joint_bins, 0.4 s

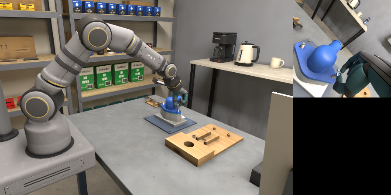R joints 31 32 25 93 -13 21 -4, 596 -74 913, 0 0 -100, 100 1 0, 3, tips 15 26 90, 15 47 92, 5 36 56. Torso joints 513. Base. Camera -43 -661 1266, 57 75 -34, 80 -60 2

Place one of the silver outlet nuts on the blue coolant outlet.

127 129 127 128 128 127 128 0 128 128 128 128 128 128 128 128 128 128 128 128 128
